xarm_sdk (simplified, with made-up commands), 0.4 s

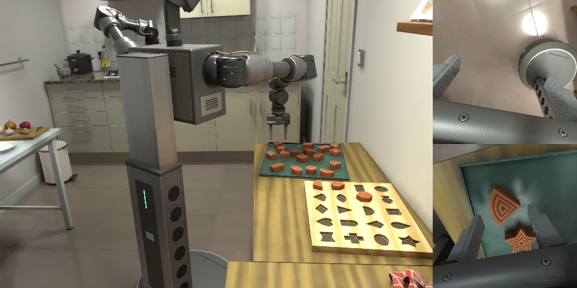R 553 -157 840, -1 0 -100, 55 -83 0, 57. L 371 517 1097, 0 0 -100, 0 -100 0, 110. Base. Camera -938 -1059 1433, 71 62 -34, 65 -76 -5
right.set_servo_cartesian([553.4, -157.3, 840.5, -179.9, 0.3, 33.5])
right.set_gripper_position(444)
left.set_servo_cartesian([370.9, 516.8, 1096.7, -180.0, 0.0, 0.0])
left.set_gripper_position(850)
base.move(0.0, 0.0, 0.0)

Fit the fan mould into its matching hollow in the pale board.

right.set_servo_cartesian([553.8, -157.7, 829.8, -180.1, -0.1, 34.0])
left.set_servo_cartesian([370.9, 517.0, 1096.5, -180.0, 0.0, 0.0])
base.move(0.1, 0.0, 0.0)
